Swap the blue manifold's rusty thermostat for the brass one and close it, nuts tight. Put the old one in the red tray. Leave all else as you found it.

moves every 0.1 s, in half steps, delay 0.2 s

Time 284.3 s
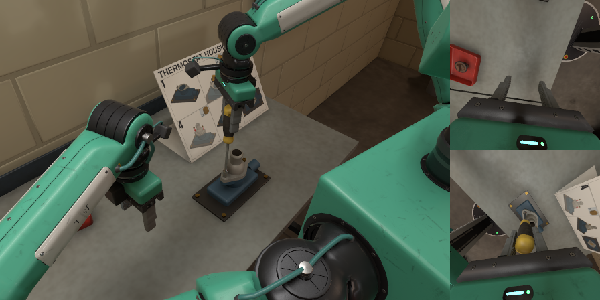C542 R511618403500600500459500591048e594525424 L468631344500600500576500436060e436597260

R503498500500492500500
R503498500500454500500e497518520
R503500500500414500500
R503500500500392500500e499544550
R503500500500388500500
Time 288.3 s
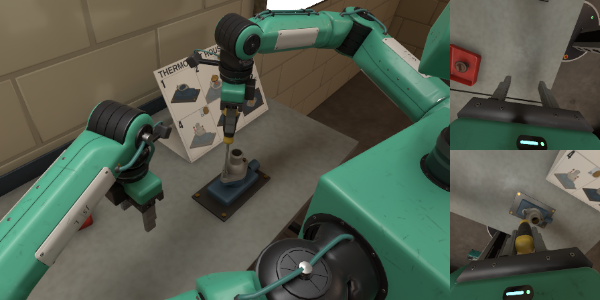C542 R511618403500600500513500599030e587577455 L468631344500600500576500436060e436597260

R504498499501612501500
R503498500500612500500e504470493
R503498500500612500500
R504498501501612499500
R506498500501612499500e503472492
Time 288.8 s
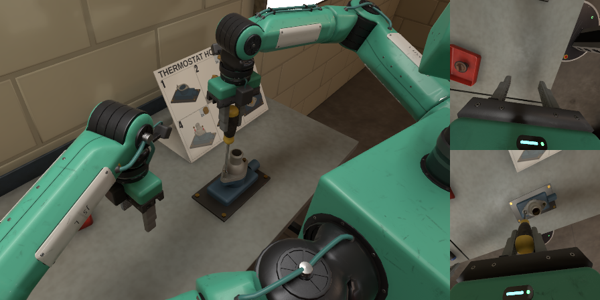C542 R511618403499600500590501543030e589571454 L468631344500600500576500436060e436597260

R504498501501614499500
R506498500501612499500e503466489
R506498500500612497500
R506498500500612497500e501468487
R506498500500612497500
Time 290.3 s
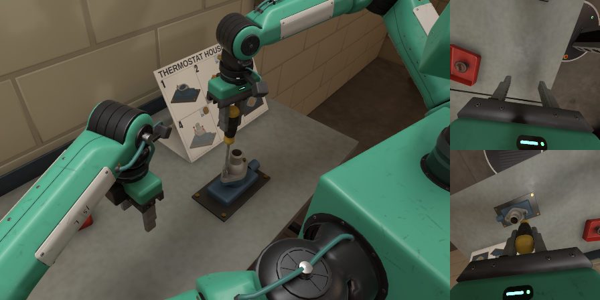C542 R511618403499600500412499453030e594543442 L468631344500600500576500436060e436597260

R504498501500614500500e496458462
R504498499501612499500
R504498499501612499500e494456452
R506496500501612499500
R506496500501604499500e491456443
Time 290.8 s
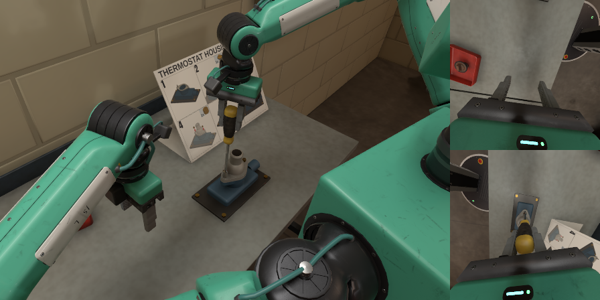C542 R511618403499600500415499552030e595531432 L468631344500600500576500436060e436597260

R504496501501566499500
R503496500501524499500
hold
R504498501
R506498500500500500523
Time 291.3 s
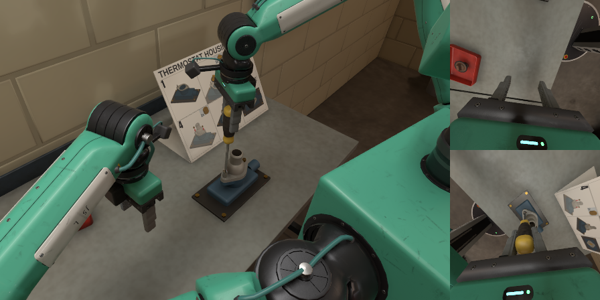C542 R511618403500600500459500591030e594525424 L468631344500600500576500436060e436597260

hold
hold
hold
R501498499501492499500e494500497
R503498500501454499500e496516516
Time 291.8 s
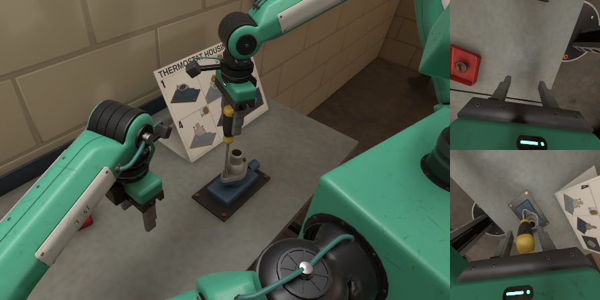C542 R511618403500600500459500591053e595525424 L468631344500600500576500436060e436597260

R503500500500412500500
R504500501500392500500e499546552
R504500501500388500500
R503498497500386500500e496546544
R503500497500388500500
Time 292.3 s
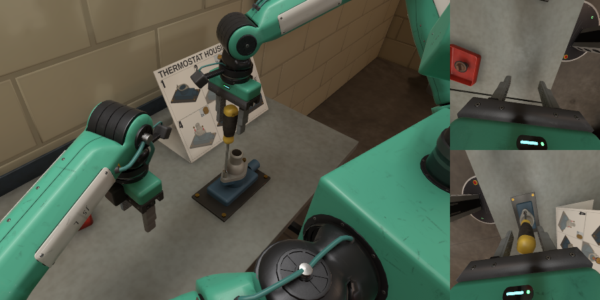C542 R511618403500600500413500550053e595533434 L468631345500600500576500436060e436597260

R501498499500388500500e493546535
R503500500501388499500
R503498500501388499500e492544528
R504500499500386500500
R503498500500388500500e493542524
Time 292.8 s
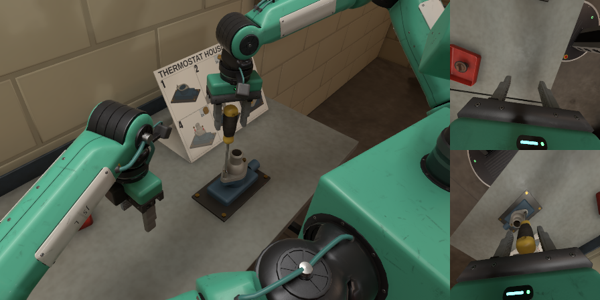C542 R511618403500600501413500451053e594545443 L468631344500600500576500436060e436597260

R503500500501388499500
R503498497501388499500e490538518
R503500497499388499500
R503498500500388500500e494536517
R503500500500386500500
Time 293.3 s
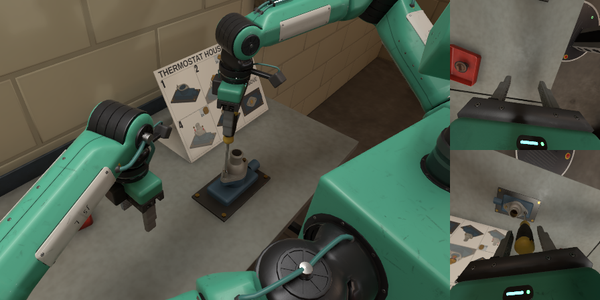C542 R511618403500600501497501400053e592556449 L468631344500600500576500436060e436597260

R504498499501388499500e492534511
R503500500501388499500
R503498500500388500500e492530509
R503498500500388500500
R504498499500388500500
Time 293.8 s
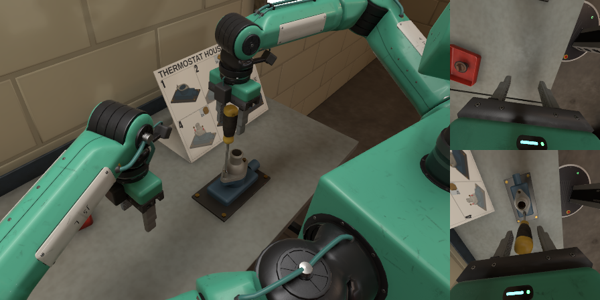C542 R511618403500600500585500447053e590565452 L468631344500600500576500436060e436597260

R503500497500388500500e490532507
R503500497500386500500
R503498500501388499500e493524504
R503498500500390500500
R503498500500388500500e492526503
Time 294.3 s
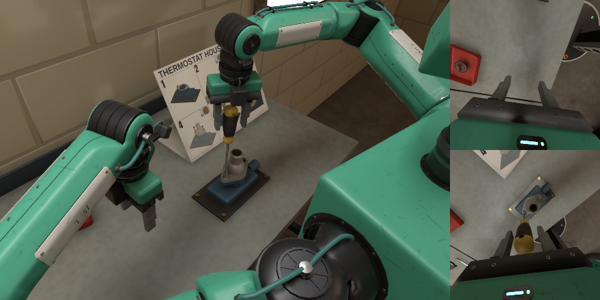C542 R511618403500600500589500546053e589572454 L468631344500600500576500436060e436597260

R504500499500388500500
R504500499500396500500e493520501
R503498497500434500500
R503498500500474500500
R503498500
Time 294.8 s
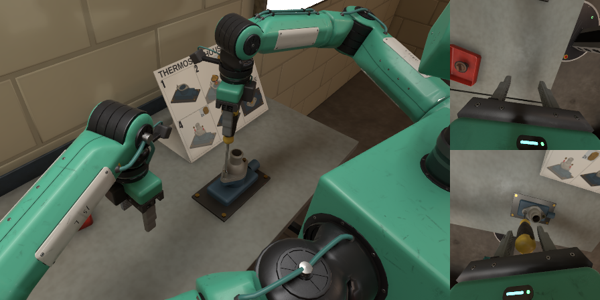C542 R511618403500600500512500599053e587578455 L468631344500600500576500436060e436597260

R503498500500500500460
R503498500501502501460
R503498500501500501460
R503498500500500500490
R503498500500508500490
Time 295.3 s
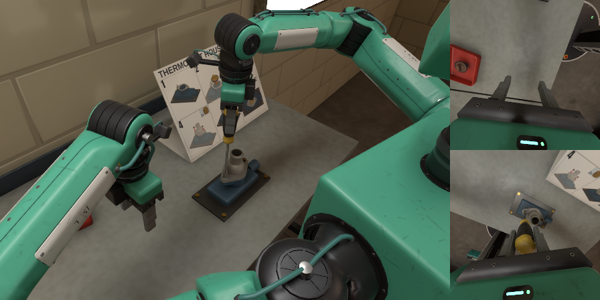C542 R511618403500600500507500600032e587578455 L468631344500600500576500436060e436597260

R504498499500546500490
R504498499501588501500
R503498500501608501500e504476496
R503498500500612500500
R503498500500614500500e506472494
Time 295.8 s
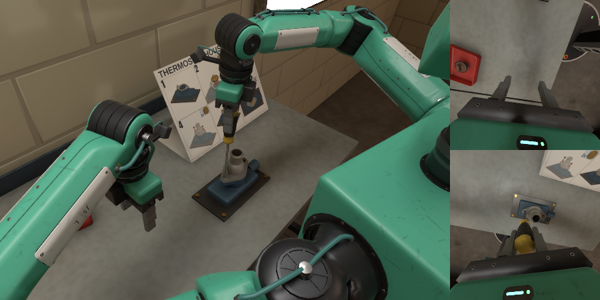C542 R511618403500600500548500588033e588575455 L468631344500600500576500436060e436597260

R503498500500612500500
R503498500501612499500e504470493
R504498499501612499500
R506498500501614499500e504468490
R506498500501614499500
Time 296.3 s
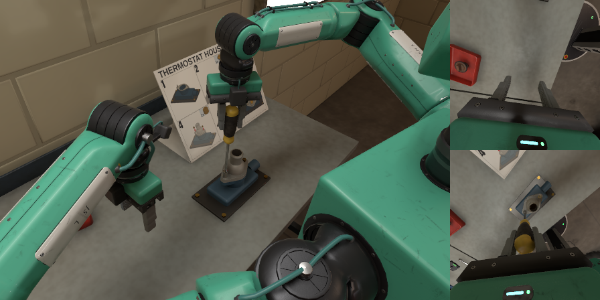C542 R511618403500600500600500504033e590568453 L468631344500600500576500436060e436597260

R506498500501612499500e503470489
R504498501500612500500
R504498501499610499500e503466486
R503498500499612499500
R504498499500614500500
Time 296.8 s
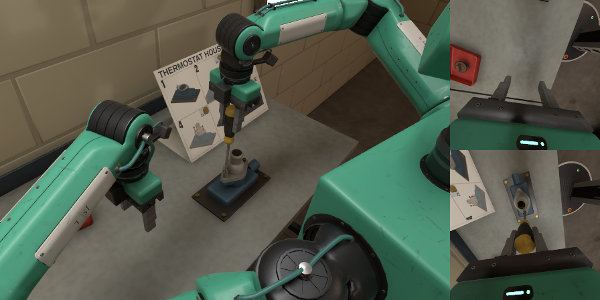C542 R511618403499600500555500416032e592559451 L468631344500600500576500436060e436597260

R504498499501614499500e501462482
R504498499500612500500
R503498500500612500500e501460476
R504498501500612500500
R503498500501614499500e500460472
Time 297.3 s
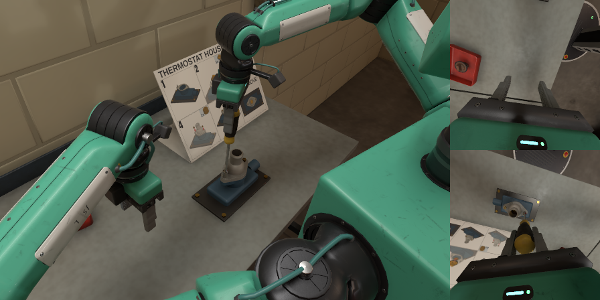C542 R511618403499600500456500410032e593549446 L468631344500600500576500436060e436597260

R504498499501612499500
R506498500501612499500e498456467
R506498500501612499500
R506498500501612499500e497456460
R506498500500612500500
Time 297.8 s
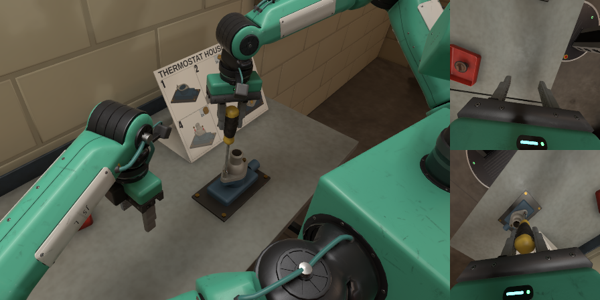C542 R511618403499600500400499492032e595538439 L468631344500600500576500436060e436597260

R506498500500612500500e496456453
R503496500499614499500
R503496500500606497500e490456442
R503496500501566499500
R504496499
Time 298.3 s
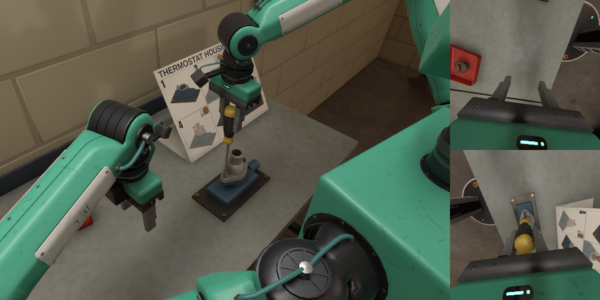C542 R511618403500600500443500582032e594526426 L468631344500600500576500436060e436597260

hold
R504498501500500500500
hold
R503498500501500499520
hold
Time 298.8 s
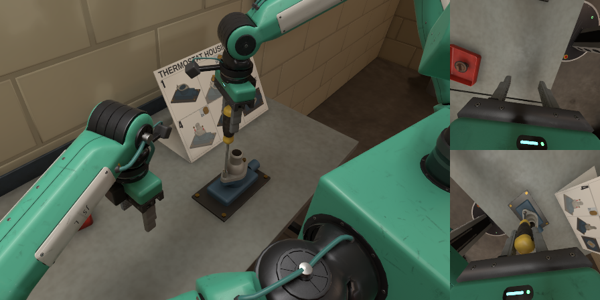C542 R511618403500600500459500591032e595525424 L468631345500600500576500436060e436597261

hold
hold
R504498499500492500500
R504498499500454500500e499516521
R504500499500412500500
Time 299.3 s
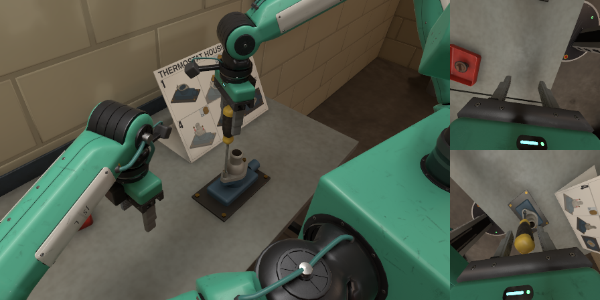C542 R511618403500600500459500591052e594525424 L468631344500600500576500436060e436597260

R503500500500392500500e499544550
R503500500500390500500
R503498500500390500500e497546542
R504498499500386500500
R503498497500386500500e494546537
